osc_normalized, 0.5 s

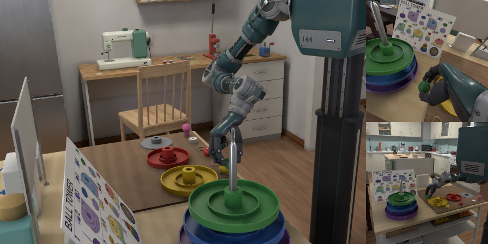R 413 -66 136, 16 36 -92, 92 -40 0, 30, tips 15 22 125, 24 67 125, 6 68 125, -10 43 56, -22 42 51. Base. Camera 1191 636 616, -62 -71 -33, -74 67 -5

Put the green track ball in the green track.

[0.485, 0.350, 0.230, 0.001, -0.010, 0.011, 0.69, 0.000, 0.000, 0.000, 0.000, 0.000, 0.000, 0.000, 0.000, 0.000, 0.000, 0.000, 0.000, 0.000, 0.000, 0.000, 0.000, 0.000, 0.000]
